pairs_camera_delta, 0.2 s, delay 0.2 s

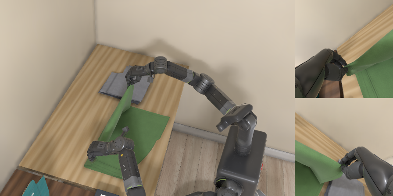R -88 -80 1696, -28 61 75, -92 -38 -3, 0, tips 14 49 121, 24 58 126, 5 59 127, -12 50 121, -28 51 109. L -249 276 1489, -28 62 74, 92 38 3, 0, tips 18 -48 121, 21 -61 126, 4 -52 123, -12 -51 122, -28 -53 109. Base. Camera 1424, 9 -68 -73

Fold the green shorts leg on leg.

R: position x=+35 y=+22 z=+8 rotation rx=+0.3 ry=-2.5 rz=+2.4 thumb thumb_x=+6 thumb_y=+29 thumb_z=-19 index index_x=-4 index_y=-25 index_z=-12 middle middle_x=+0 middle_y=-17 middle_z=-8 ring ring_x=+0 ring_y=+0 ring_z=+0 little little_x=+0 little_y=+0 little_z=+0 | L: position x=+18 y=+9 z=+4 rotation rx=+1.1 ry=-2.8 rz=+2.0 thumb thumb_x=+3 thumb_y=-32 thumb_z=-21 index index_x=-2 index_y=+28 index_z=-12 middle middle_x=+1 middle_y=+7 middle_z=-3 ring ring_x=+0 ring_y=+0 ring_z=+0 little little_x=+0 little_y=-1 little_z=+0 | base forward=+0 left=+0 turn_left=+0.0
